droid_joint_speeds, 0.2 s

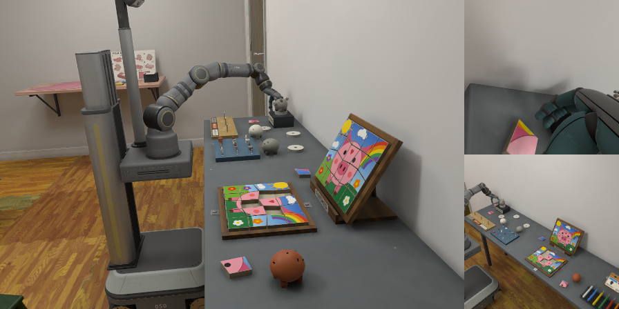R joints -47 53 -32 49 -11 73 78, 593 219 36, 1 1 -100, 68 -74 0, 49, tips 13 9 104, 20 71 105, 5 71 105. Torso joints 349. Base. Camera 256 -1451 420, 6 94 -33, 100 -8 -5

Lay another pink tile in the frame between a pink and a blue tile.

[-0.03, 0.02, 0.00, 0.14, -0.01, -0.14, 0.07, 0.40, 0.000, -0.024, 0.000, 0.004, 0.005, 0.000, -0.003, 0.013, 0.005, 0.000, 0.000, 0.000, 0.00]
